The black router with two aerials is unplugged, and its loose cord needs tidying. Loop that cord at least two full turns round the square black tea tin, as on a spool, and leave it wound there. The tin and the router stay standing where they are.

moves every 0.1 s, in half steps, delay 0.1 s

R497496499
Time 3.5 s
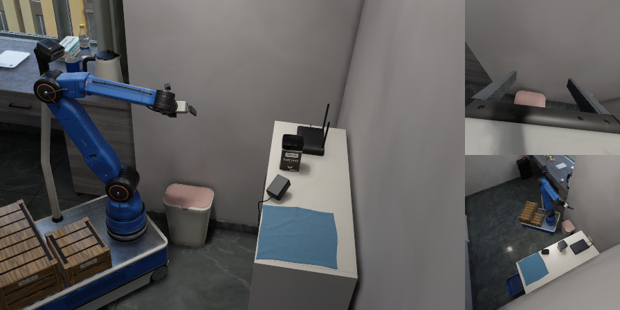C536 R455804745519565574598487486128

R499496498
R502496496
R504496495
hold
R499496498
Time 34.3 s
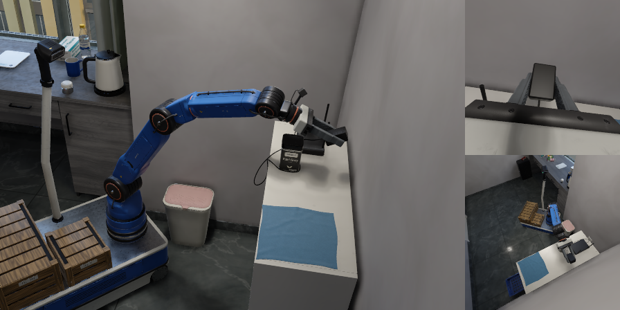C536 R609730582591534477479490403049

R451516357499518494500
R440520359499518498500
R430528365502518503500
R419530371501518506500
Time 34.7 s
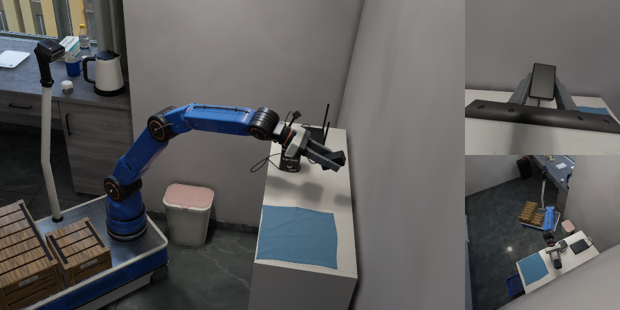C536 R602734557589531468469490405049

R407530378503518510500
R403534383503518510500
R400530385505518509500
R400524385503518505500
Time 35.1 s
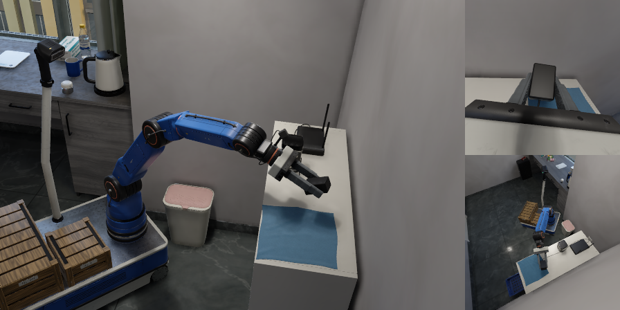C536 R585741532583536458459491409049

R399514383501518502500
R400508385498518501500
R399504395498516501500
R401502410500516500500
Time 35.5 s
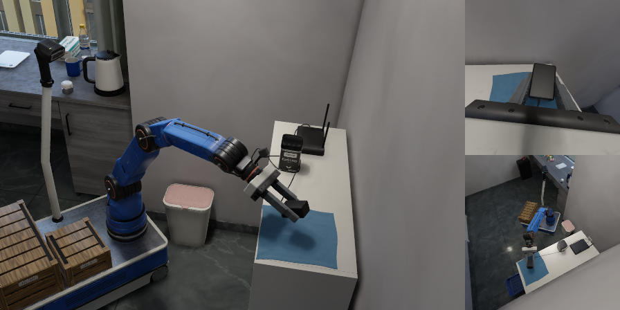C536 R565746508577539449448491415049

R401500426501514502500
R407502441503514505500
R414504453504512507500
R427502462505510504500
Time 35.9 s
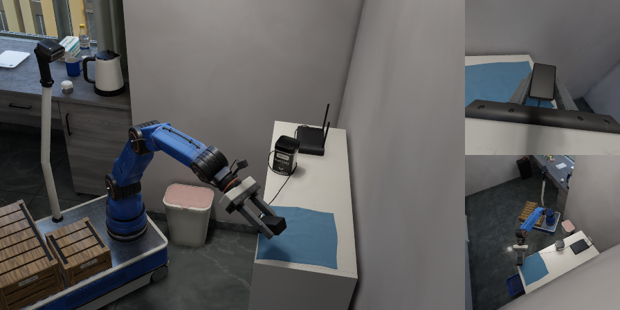C536 R544748491570541442440491421049

R444500472504506502500
R464500482502504503500
hold
R492494498
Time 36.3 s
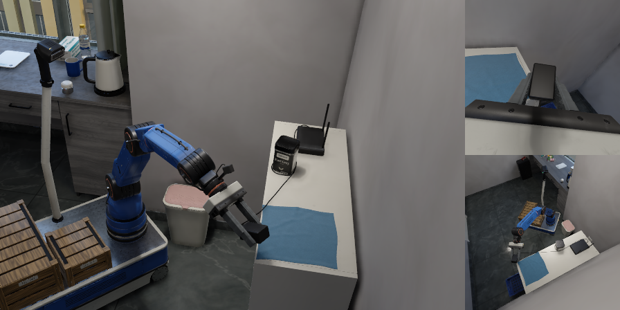C536 R535749486567544440437491423049

hold
hold
hold
R487494510
R472492519501502502500
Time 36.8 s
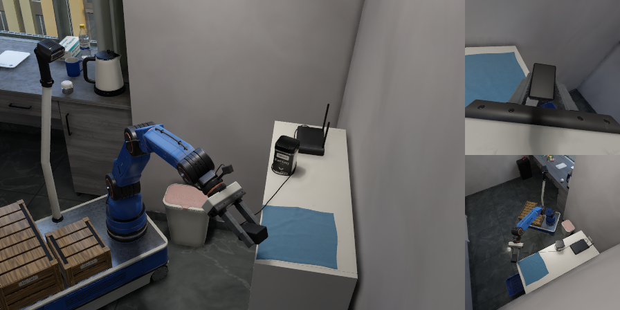C536 R534749486567544440437491423049

R450484537503504501500
R432484550505504504500
R411480566505504504500
R402480574506504506500
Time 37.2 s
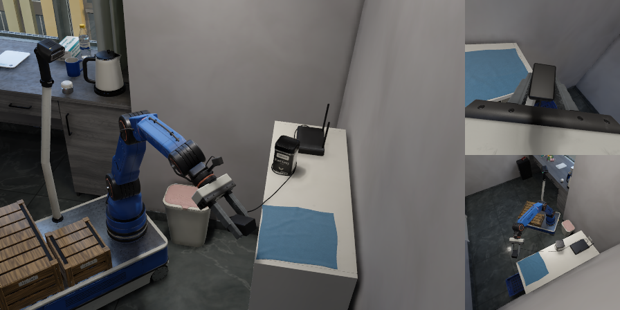C536 R521746495564546439435491425049

R401478584506504506500
R407480587507504508500
R418480597506502506500
R426482604506502506500
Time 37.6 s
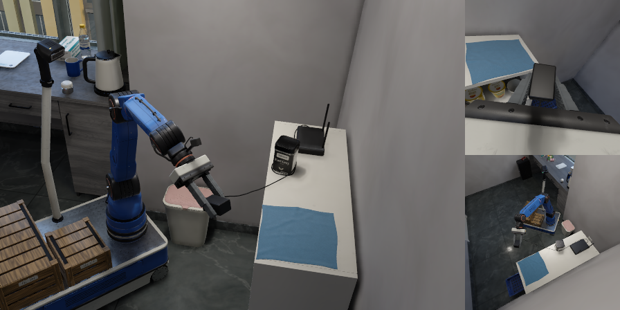C536 R505743510562550439433491426049

R432482610505500504500
R438480611505500504500
R444480614505496504500
R454480620506494506500
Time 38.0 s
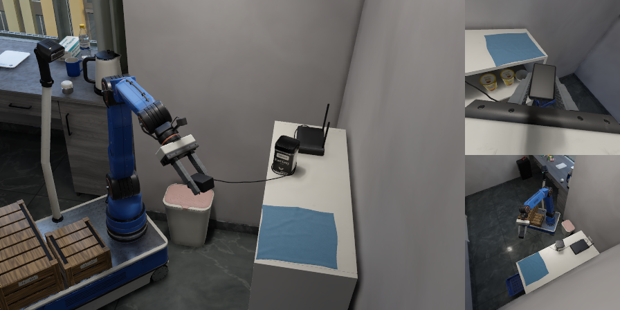C536 R491740535560553440434491425049

R465480623506492506500
R476480625505492504500
R485480627505490504500
R490482629505488504500
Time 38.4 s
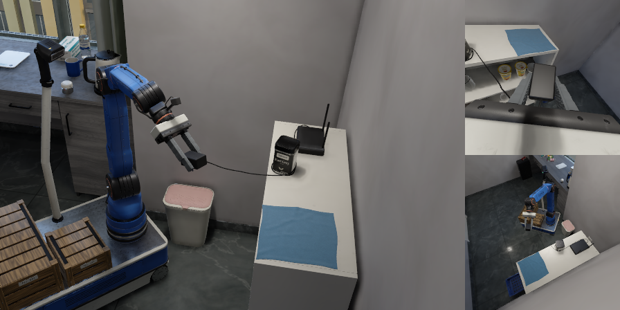C536 R486737557562556444437491422049

R499486628505486504500
R506488629504482502500
R516492630504480502500
R523494630504478502500
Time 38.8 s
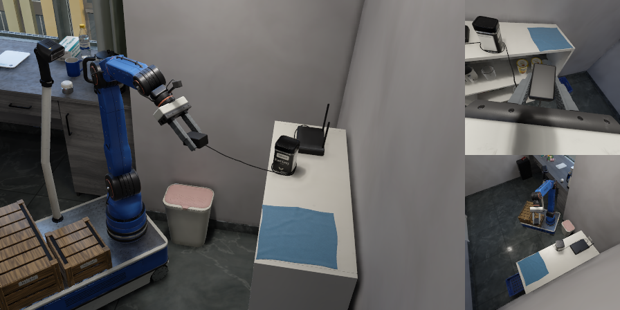C536 R487735586566558453447491416049

R531494628502478503500
R537494627503476501500
R545492624503474501500
R555494621503470501500
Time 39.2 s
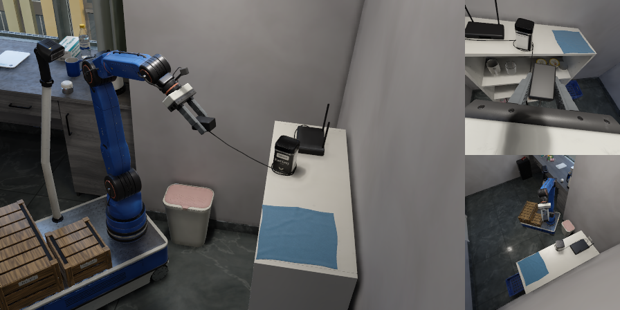C536 R495735612571560463460491409049

R561494620502470499500
R566494619502470499500
R569496617501470497500
R575498611501470497500
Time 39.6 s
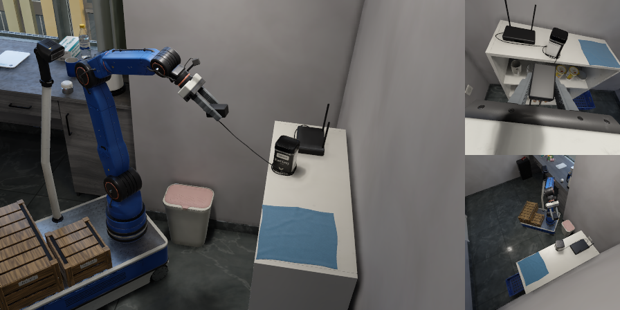C536 R506734633576560476476491403049

R579502607501470497500
R582504605502472499500
R587504600501472497500
R593504591502474496500
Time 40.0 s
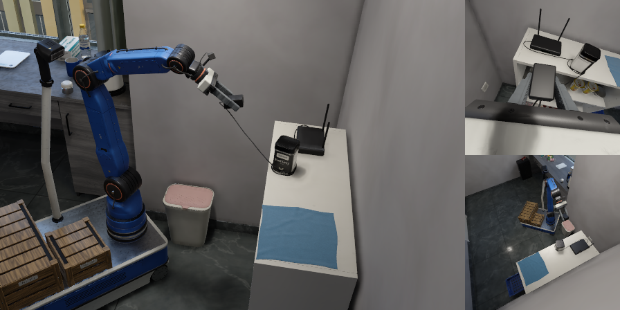C536 R524736656580560492497491400049

R603504581502478496500
R607504572501480495500
R602502558501484495500
R588500548501486495500
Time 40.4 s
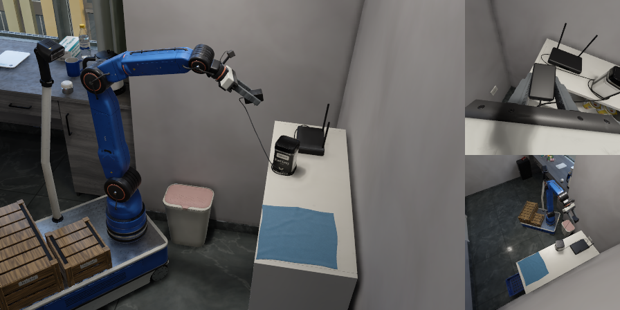C536 R542738669581559502509491401049

R566500533501490495500
R543498521
R518494510501498497500
hold
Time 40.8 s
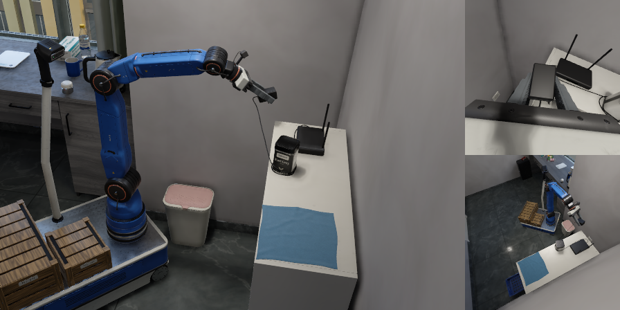C536 R555738676582557507514491401049

hold
hold
R505496488
R514498473499502503500
R531500447500506507500
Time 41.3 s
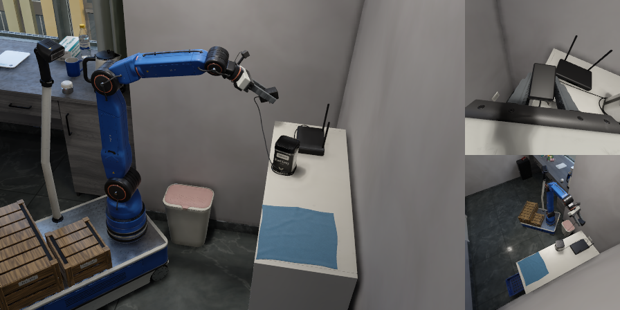C536 R556738673582557507514492401049

R542500426500510512500
R558502405501514513500
R563502391499516514500
R565504383498516513500
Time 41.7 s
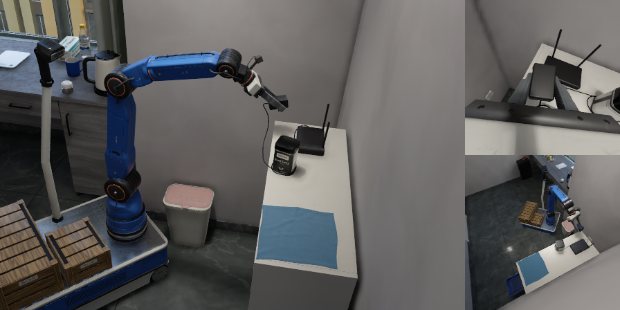C536 R567740656576565501507493400049

R562504380498514513500
R561502383499514510500
R560502386500514507500
R561502390500512504500
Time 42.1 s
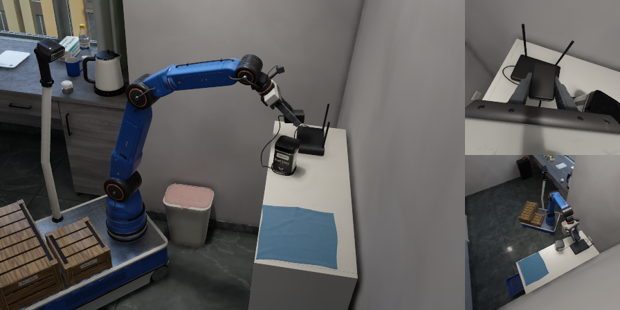C536 R580741632570571494498493400049

R564502395499512503500
R568504402498510497500
R572502409497508488500
R568496411497508479500
